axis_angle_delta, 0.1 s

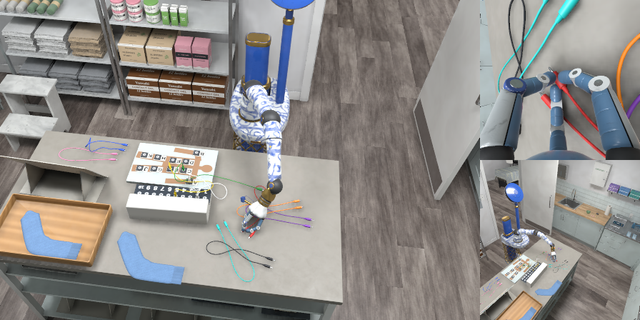R 789 40 10, 53 -46 -71, -53 48 -70, 10, tips 0 -15 146, 12 -1 144, -12 0 143. Base. Camera 1872 105 1796, -64 -6 -76, -11 99 1

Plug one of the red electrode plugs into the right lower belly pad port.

position: 0.0 -0.2 -0.6; rotation: 0.36 0.90 -0.22 0.9; gripper: 0.0; thumb: 0.0 0.6 -0.2; index: -0.6 0.4 -0.1; middle: 0.5 0.4 -0.1
base: 0.0 0.0 0.0
